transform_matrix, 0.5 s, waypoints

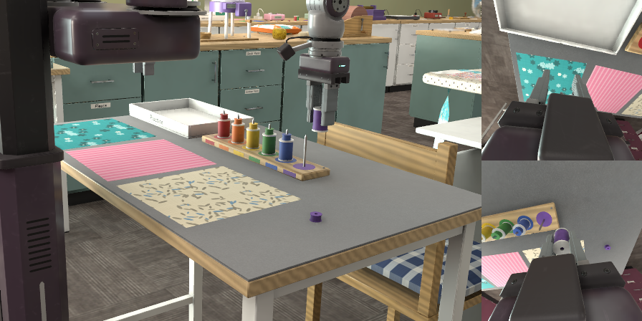R 389 -228 132, 0 -1 -100, -1 -100 1, 30. L 312 363 160, 0 0 -100, -1 -100 0, 46. Base. Camera -456 -1074 378, 58 76 -28, 80 -60 3
right matrix: 1.000 -0.012 -0.003 0.389 -0.012 -1.000 -0.009 -0.228 -0.003 0.009 -1.000 0.132; gripper: 0.030
left matrix: 1.000 -0.009 0.001 0.312 -0.009 -1.000 0.001 0.363 0.001 -0.001 -1.000 0.160; gripper: 0.046
base: 0.000 0.000 0.000

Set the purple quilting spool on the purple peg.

right matrix: 1.000 -0.012 0.000 0.400 -0.012 -1.000 0.001 -0.177 0.000 -0.001 -1.000 0.123; gripper: 0.027
